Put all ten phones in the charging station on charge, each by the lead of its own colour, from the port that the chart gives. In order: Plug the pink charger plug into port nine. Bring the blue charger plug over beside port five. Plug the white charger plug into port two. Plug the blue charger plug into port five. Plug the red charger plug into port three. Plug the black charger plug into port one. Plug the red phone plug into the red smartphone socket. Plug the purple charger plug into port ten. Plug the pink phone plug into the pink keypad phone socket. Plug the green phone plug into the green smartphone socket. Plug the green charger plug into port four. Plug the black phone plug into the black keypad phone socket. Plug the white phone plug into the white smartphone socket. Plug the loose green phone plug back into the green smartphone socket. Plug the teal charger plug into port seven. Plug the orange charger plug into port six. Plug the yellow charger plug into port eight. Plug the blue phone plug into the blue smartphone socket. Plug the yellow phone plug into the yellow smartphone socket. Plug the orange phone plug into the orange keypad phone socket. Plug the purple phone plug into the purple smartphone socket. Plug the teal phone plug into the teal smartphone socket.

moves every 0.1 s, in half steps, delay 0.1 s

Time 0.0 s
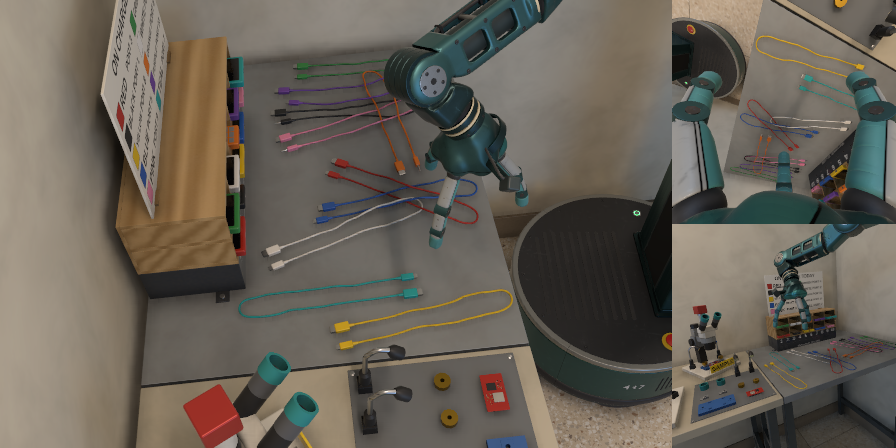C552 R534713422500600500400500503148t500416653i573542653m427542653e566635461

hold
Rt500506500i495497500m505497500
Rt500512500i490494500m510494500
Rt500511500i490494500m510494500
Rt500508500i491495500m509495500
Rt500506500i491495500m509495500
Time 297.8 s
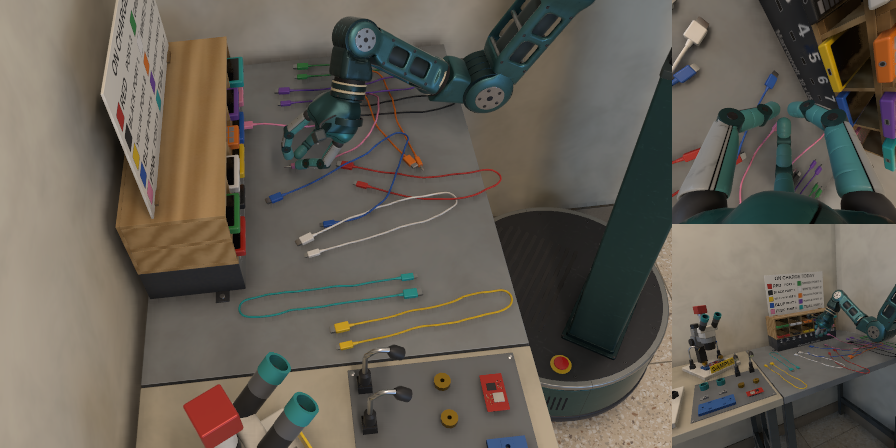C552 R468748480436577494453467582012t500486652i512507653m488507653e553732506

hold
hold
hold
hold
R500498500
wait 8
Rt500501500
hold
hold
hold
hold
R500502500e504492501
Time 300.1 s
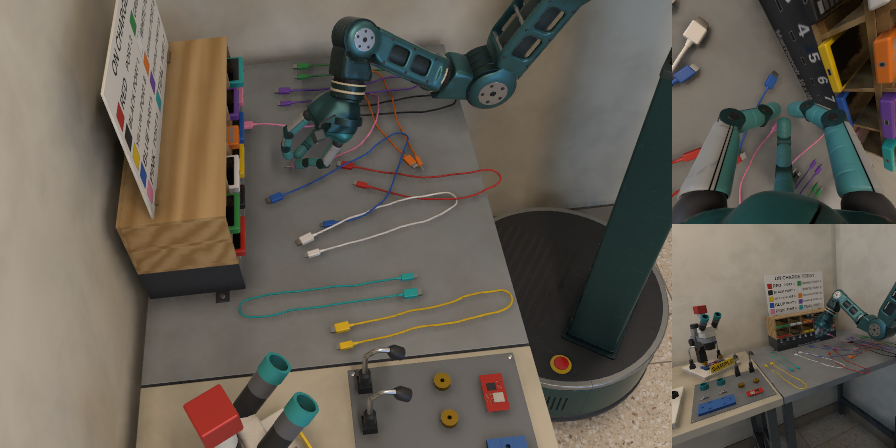C552 R468748480436577494453468582011t500487652i512507653m488507653e554729507

R500500500
hold
hold
R500500500500498500500
R494506500499484504500
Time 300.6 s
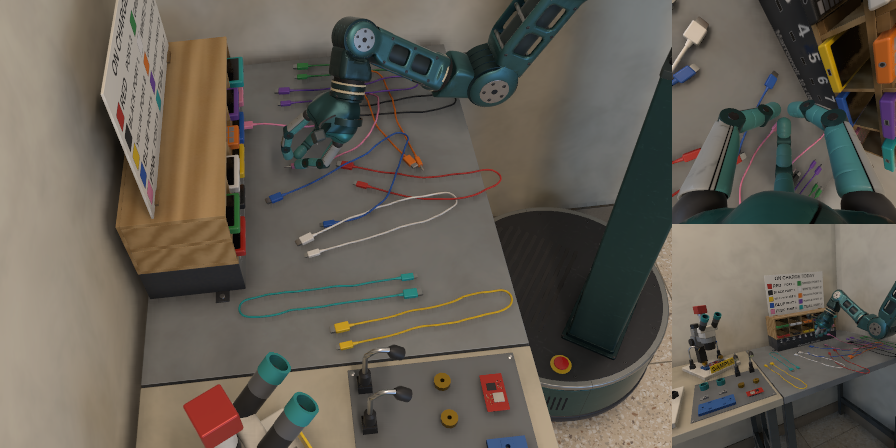C552 R468748480436577494453467582011t500487652i512507653m488507653e554728507

R489514503498468508500
R484516504495460509500
R484516504496462507500
R491510504496478505500
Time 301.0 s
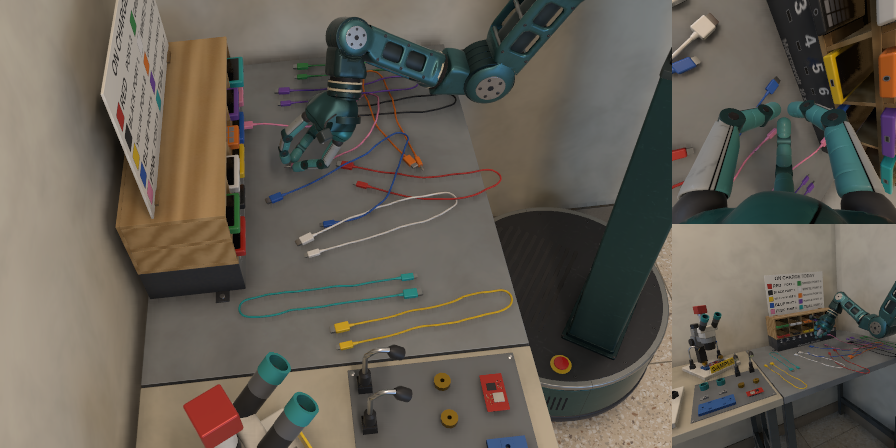C552 R465751480435573478437466570011t500487652i512507653m488507653e552727510

R498502501499492502500
hold
hold
Rt500496499i502501500m497502500
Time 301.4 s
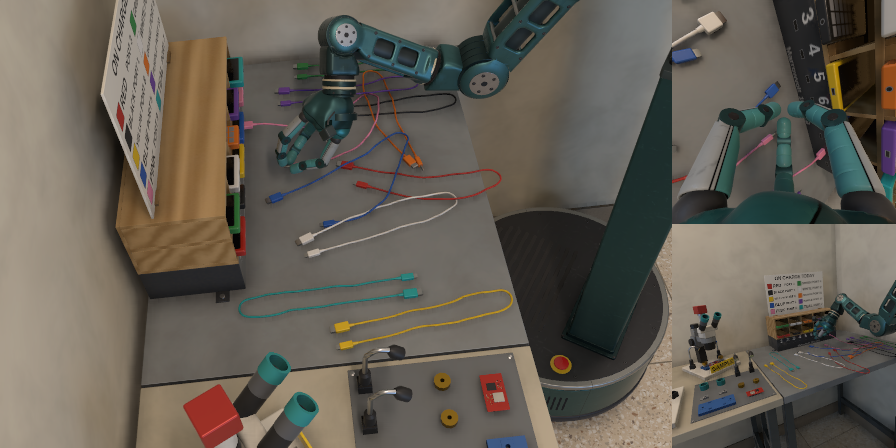C552 R465752480436572473433466566011t500487652i512507653m488507653e551727510

hold
Rt500496499
Rt500494501m497502500
Rt500494501
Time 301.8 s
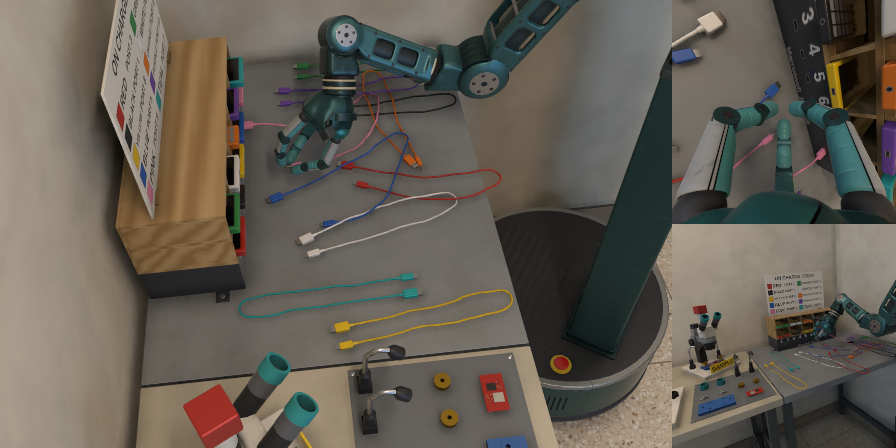C552 R465752480436572473433466566017t500482651i514508653m485509653e551727510

Rm497502500
Rm497502500
Rm497502500
hold
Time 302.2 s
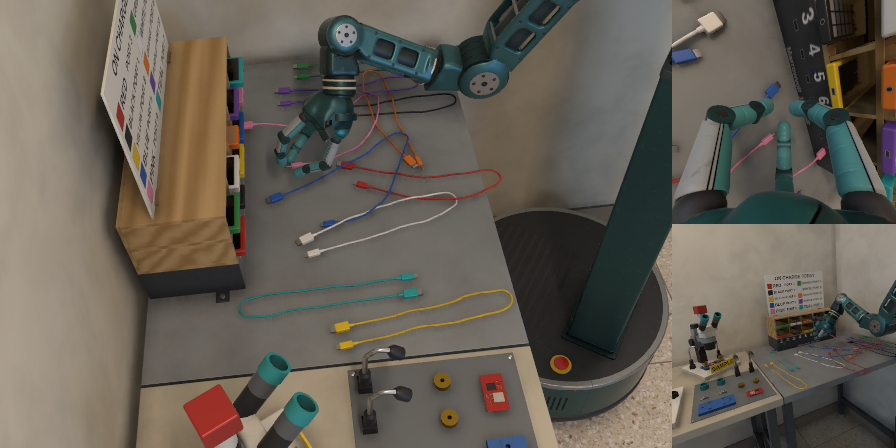C552 R465752480436572473433466566024t500477652i514508653m482511653e551727510

hold
R486520490500498500500
R474538480500494500500
R470544475502492499500
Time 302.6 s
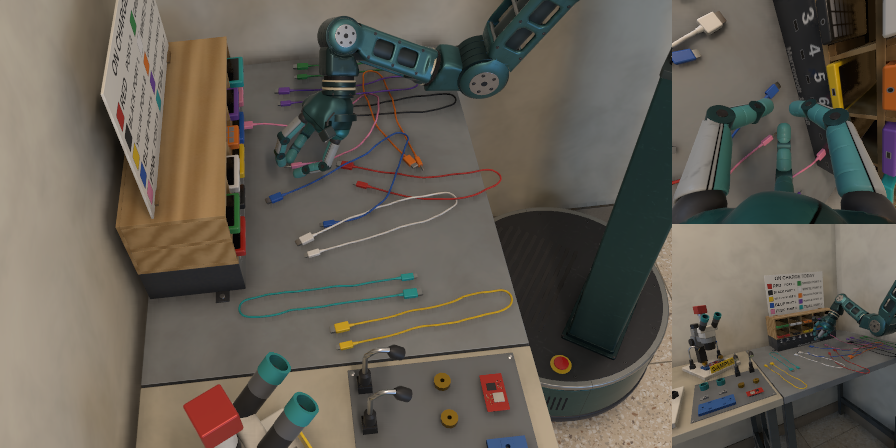C552 R462756478437572472432466565025t500477652i514508653m480512653e550726510

R470540475502492501500
R480530484
R491520493500498500500
R496516499
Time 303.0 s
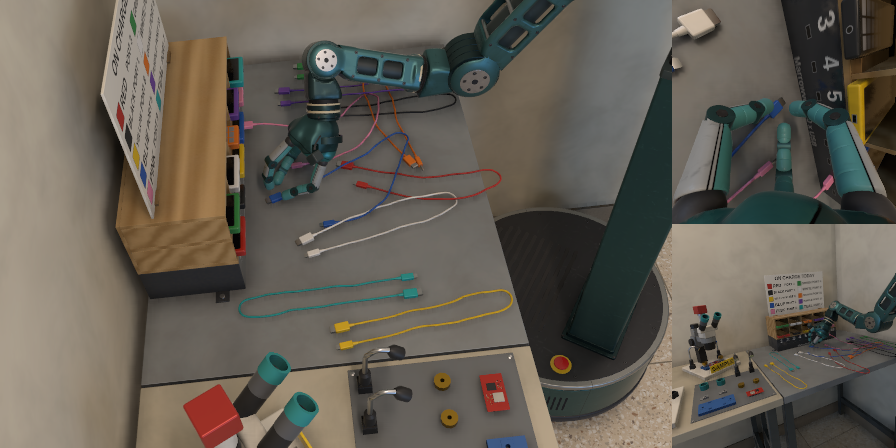C552 R457762475438572470430465562025t500477652i514508653m480512653e546723508

R496514499
R496510499
R498508499
hold
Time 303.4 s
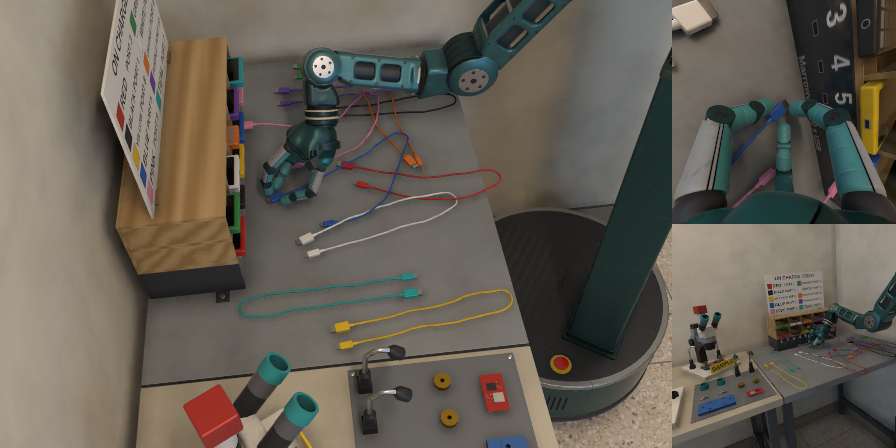C552 R457765474438573470429465562025t500477652i514508653m480512653e546723508

Rt500499501
R500502500t500498501
Rt500497501
Rt500496501
hold
Rt500497501m502499501
Rt500502501
hold
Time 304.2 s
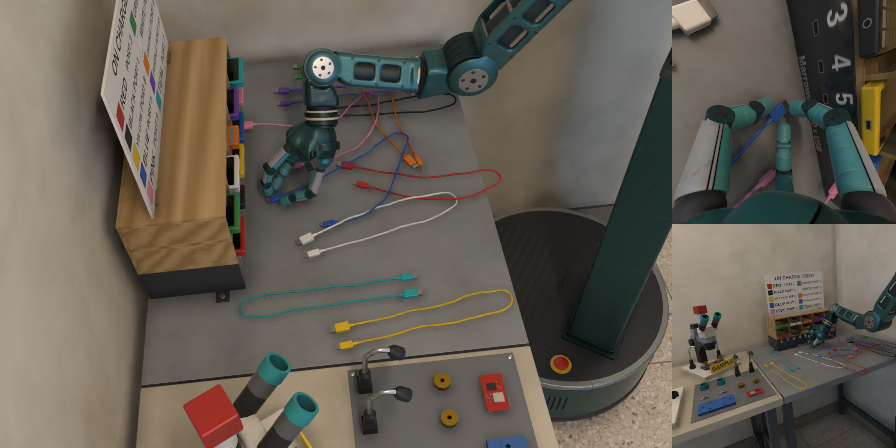C552 R457765474438572470430465562024t500477652i514508653m481511653e546723508

Rm503498500
Rt500501501m503498500
Rm503498500
Rt500501501m504498499
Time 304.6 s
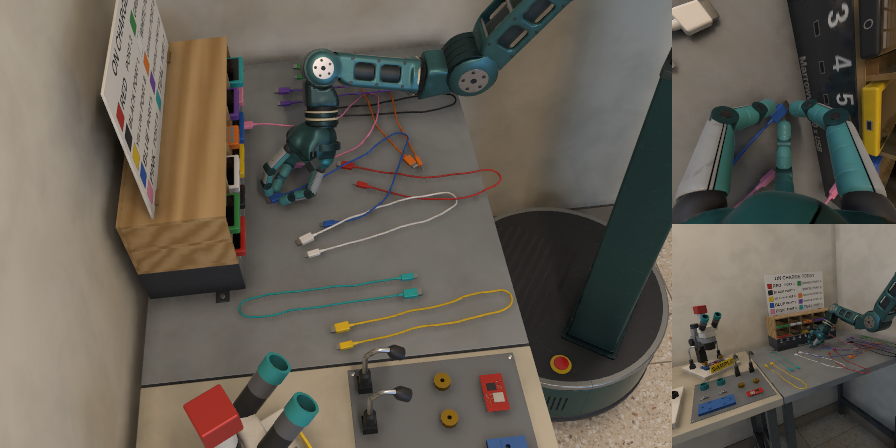C552 R457765474438573470429466562019t500480653i514508653m484509654e546723508

Rm504498499
Rt500501500
Rm502499499
Rm503498498
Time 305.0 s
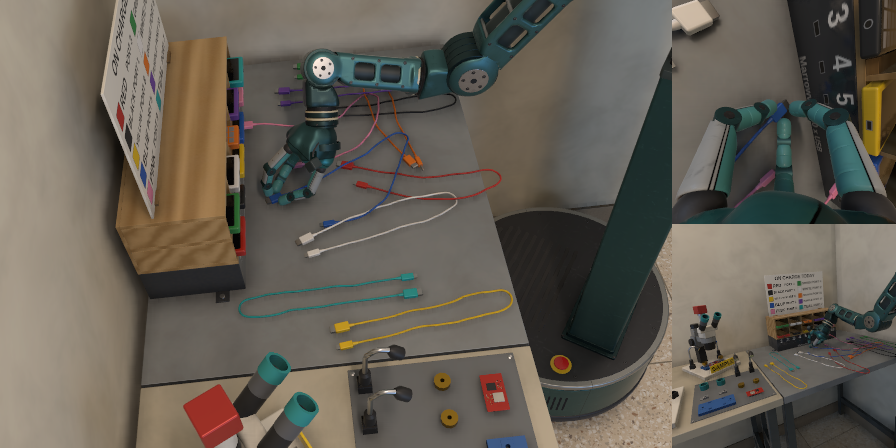C552 R457765474438573470429466562017t500481654i514508653m487508653e546723508

Rm504498498
Rm504498498
R500502500500502500500
R504500501501508496500m502499499
R508500502503516490500m501500500
R508502502505520489500m499500501
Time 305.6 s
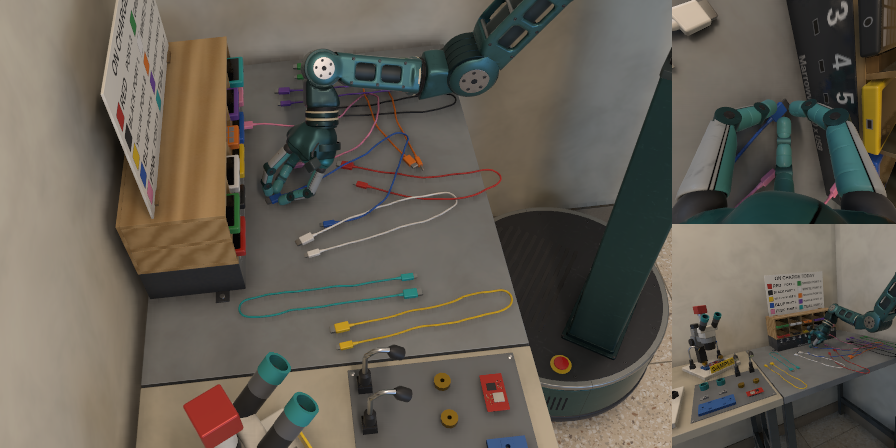C552 R457765474438574473431467565015t500481654i514508653m490506651e546723508

R510502503505520489500t500501500
R510502503504520485500t500502501m497502502
R509502505504522480500m496502502
R507502504504522478500m495503502
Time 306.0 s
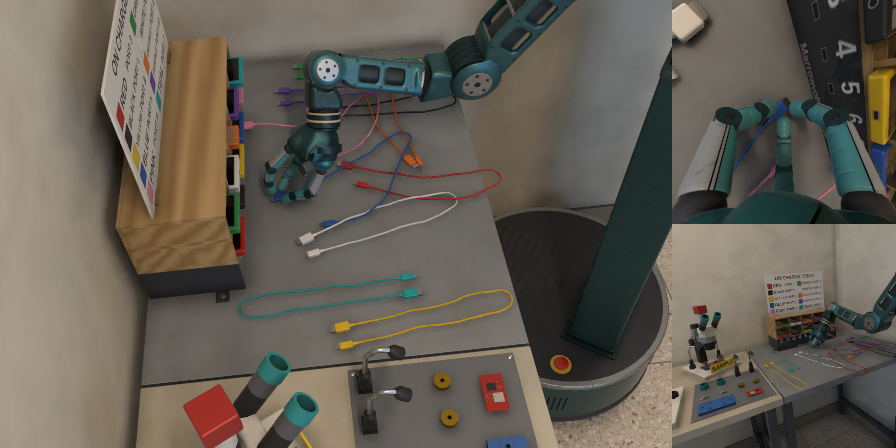C552 R459765475443580484439471573015t500482654i514508653m489506652e546723506

R507504504507520477500
R507504504505520474500
R507504504502520471500m500500499
R507504504502520471500m503498498
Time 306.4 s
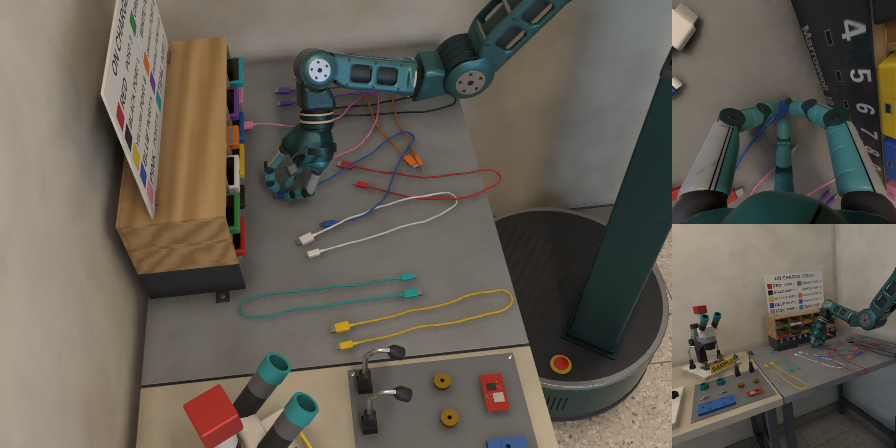C552 R461765476455589495446478581017t500484654i514508653m485509654e540719504

R505504505502520469500m505497498
R501506504502514469500
R498506501500506471500
R498508501500500471500
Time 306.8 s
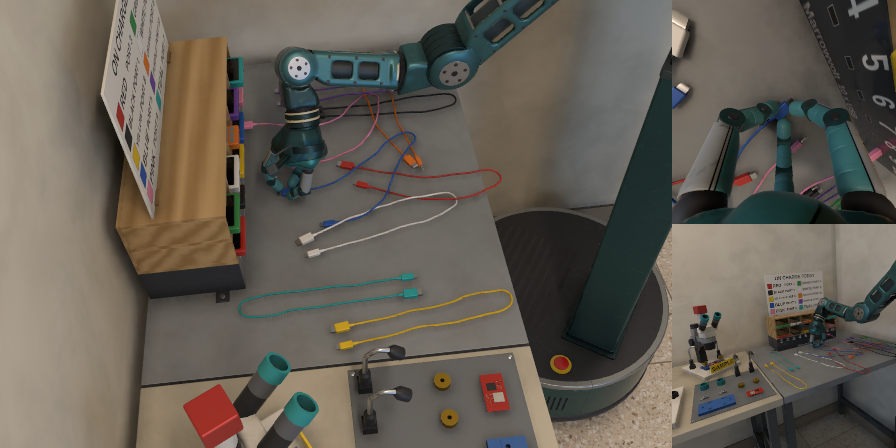C552 R462765477475597500453487587015t500484654i514508653m487508653e531710503

R498508501500498471500m504498499
hold
R504506501500500492500
Rt500501499m504498498
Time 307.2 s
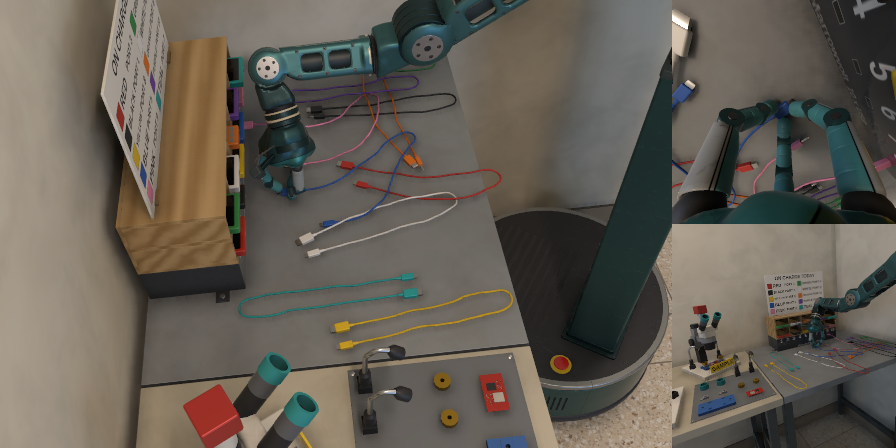C552 R461765477489599500451495587015t500483655i514508652m487507653e523699502

hold
R502508501t500502499
hold
Rm502499499
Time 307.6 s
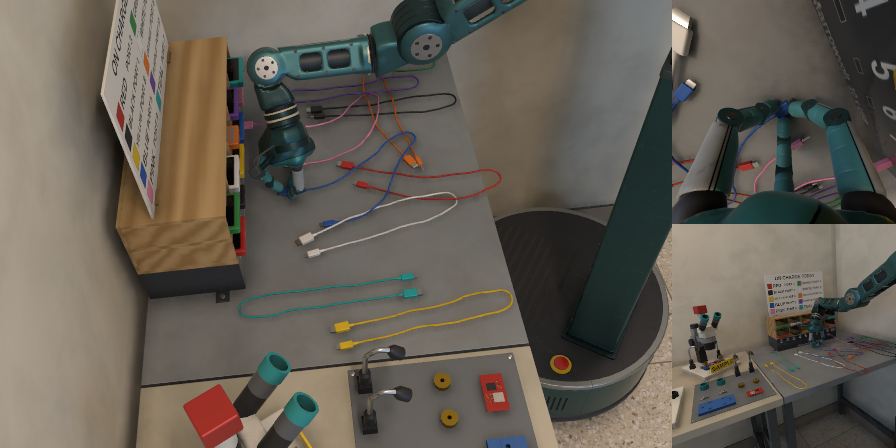C552 R461765477490600500451495587014t500482654i513508652m489507652e523699502

Rt500497499m498501500
hold
Rm498501500
Rt500495500m498501500
